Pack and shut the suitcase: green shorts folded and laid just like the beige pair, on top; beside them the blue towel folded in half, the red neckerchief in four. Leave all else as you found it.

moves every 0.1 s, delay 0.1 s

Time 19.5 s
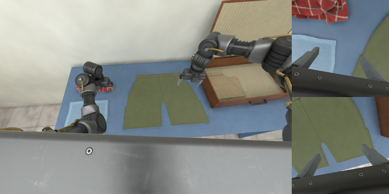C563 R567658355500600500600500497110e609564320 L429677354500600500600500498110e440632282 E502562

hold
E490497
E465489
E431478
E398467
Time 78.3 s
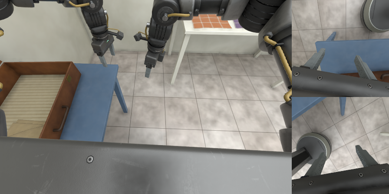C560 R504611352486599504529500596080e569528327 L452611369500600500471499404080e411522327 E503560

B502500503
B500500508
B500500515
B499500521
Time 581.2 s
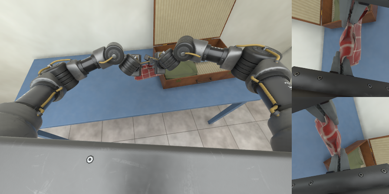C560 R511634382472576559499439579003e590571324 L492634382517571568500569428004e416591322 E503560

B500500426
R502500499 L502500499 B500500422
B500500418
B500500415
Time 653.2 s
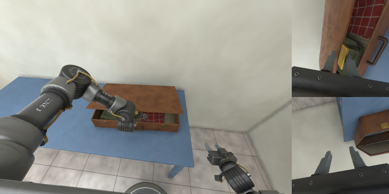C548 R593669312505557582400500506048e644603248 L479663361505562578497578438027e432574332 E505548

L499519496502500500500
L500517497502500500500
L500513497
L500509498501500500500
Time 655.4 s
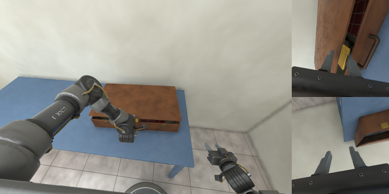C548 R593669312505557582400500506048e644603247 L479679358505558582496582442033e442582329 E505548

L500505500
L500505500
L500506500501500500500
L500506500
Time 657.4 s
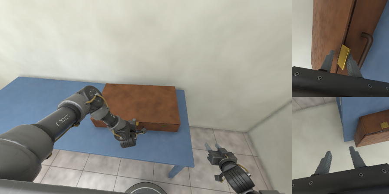C548 R593670312505557582400500506048e644603248 L479689358505555583497583445034e440592325 E505548

L499503500e498504499
L500503501e498504498
L500503501e498504498
L500503499e498504498
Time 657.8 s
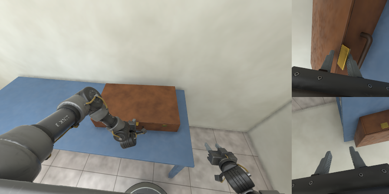C548 R593669312505557582400500506048e644603247 L479690358505555583497584445033e439593325 E505548

L499503499e498505498
L500503500e499504498
L500503500e499504498
L500503499e499504498
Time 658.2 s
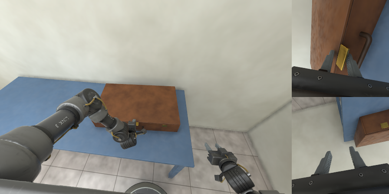C548 R593670312505557582400500506048e644603248 L479692358505555583497584445033e438595324 E505548

L500503499e499504498
L500504499e500504498
L500504500e499505498
L500505500e499505498
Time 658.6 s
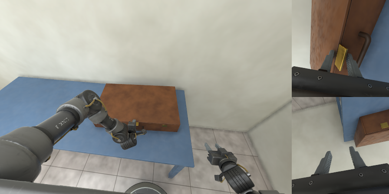C548 R593670312505557582400500506048e644603248 L479692358505554584497584446034e438596324 E505548

L500507500e499505498
L500508500e499506497
L500500500499500500500e498500500
Le498498501
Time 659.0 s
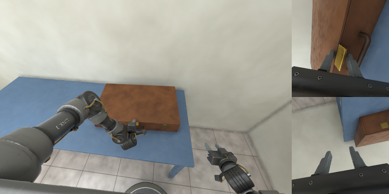C548 R593670312505557582400500506048e644603248 L479693359505553585497585447035e438597324 E505548

hold
hold
hold
hold
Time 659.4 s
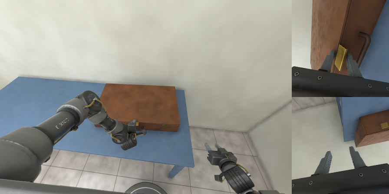C548 R593670312505557582400500506048e644603248 L479692358505554584497584446033e437596324 E505548

L499499497499500501503
L499497493499500501505
L499495487
L498495482499500500503
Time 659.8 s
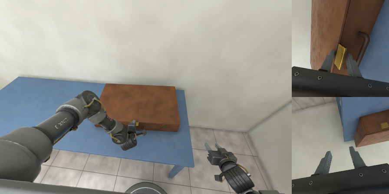C548 R593670312505557582400500506048e644603247 L479692356505555584496584445039e436596323 E505548

L498495477
L498495475500500500508
L498493476500500500500
L499489478500500500510
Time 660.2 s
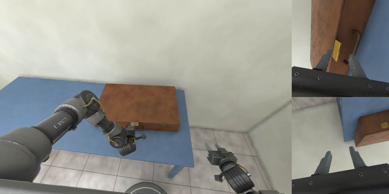C548 R593670312505557582400500506048e644603248 L478689347505555583496583445050e436596323 E505548

L499483481
L499479483500500500510
L499476485
L498476487500500500507e485495502
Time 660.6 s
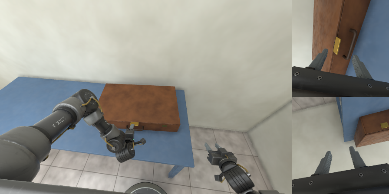C548 R593670312505557582400500506048e644603248 L478682339505556583496583445070e432594325 E505548

L499475491e482498500
L499475493500500500508e480500498
L500475494e479501497
L500475495500500500507e478503496
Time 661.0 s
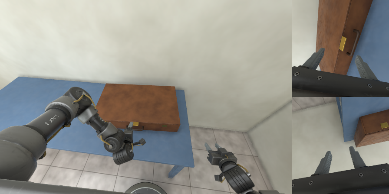C548 R593670312505557582400500506048e644603247 L478673335505556583496583444085e426593324 E505548

L500474496e479502496
L499474496501500500506e482500496
R500500500 L499475497
L500478498
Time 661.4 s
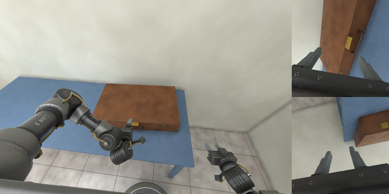C548 R593670312505557582400500506048e644603248 L477661333505556583496583445098e416594322 E505548

L501483499
L500488500
hold
L500498500500500499503
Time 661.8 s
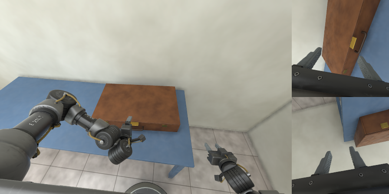C548 R593670312505557582400500506048e644603248 L477655333505555583496583445098e413594321 E505548

hold
L500500500500500500500
hold
hold
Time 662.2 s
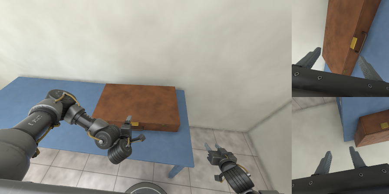C548 R593670312505557582400500506048e644603248 L477655333505555583496583445101e413593321 E505548

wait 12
L500501500
hold
hold
hold
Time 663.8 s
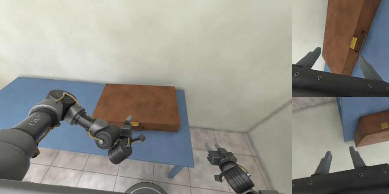C548 R593670312505557582400500506048e644603248 L477655333505555583496583445101e413593321 E505548

hold
hold
hold
hold
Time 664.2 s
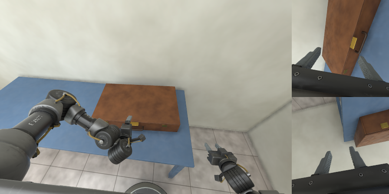C548 R593670312505557582400500506048e644603248 L477655333505555583496583445101e413593321 E505548

done
